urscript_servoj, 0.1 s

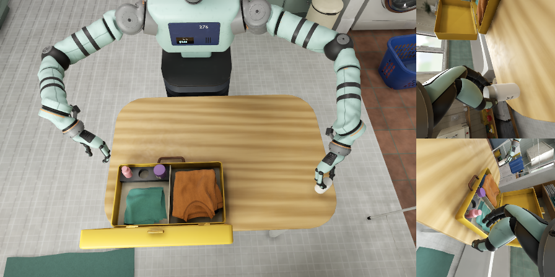R joints 47 73 -22 95 117 -80 -32, 564 -334 139, 30 -13 -94, 30 95 -3, 43, tips 12 12 104, 18 67 105, 3 67 105. L joints 72 80 -68 73 123 -39 -61, 661 438 112, 46 29 -84, -53 85 0, 26, tips 13 -19 105, 18 -57 106, 3 -57 105. Torso joints 191. Base. Camera 937 28 981, -46 2 -89, 2 100 1
servoj([0.8273, 1.2737, -0.3769, 1.6544, 2.0507, -1.3943, -0.5632]) # right
rq_move(119) # right
set_thumb([0.012, 0.012, 0.104]) # right
set_index([0.018, 0.067, 0.105]) # right
set_middle([0.003, 0.067, 0.105]) # right
servoj([1.2584, 1.3900, -1.1851, 1.2680, 2.1516, -0.6805, -1.0616]) # left
rq_move(173) # left
set_thumb([0.013, -0.019, 0.105]) # left
set_index([0.018, -0.057, 0.106]) # left
set_middle([0.003, -0.057, 0.105]) # left
set_torso([0.191])
set_base([0.000, 0.000, 0.0000])

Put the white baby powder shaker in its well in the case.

servoj([1.3184, 1.4306, -1.2247, 1.3774, 2.0603, -0.6743, -0.9136]) # left
rq_move(220) # left
set_thumb([0.014, -0.029, 0.103]) # left
set_index([0.017, -0.050, 0.104]) # left
set_middle([0.003, -0.054, 0.104]) # left
set_base([0.000, 0.000, -0.0001])
